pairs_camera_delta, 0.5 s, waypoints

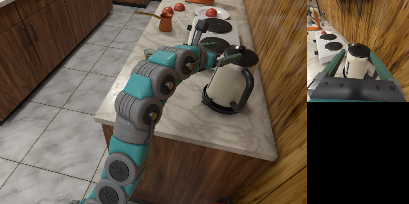R 223 -160 615, 75 -28 61, 64 53 -55, 80. Camera 1489, 4 -69 -72

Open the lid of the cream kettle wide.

position x=+18 y=-14 z=+6 rotation rx=+0.6 ry=+2.8 rz=+1.7
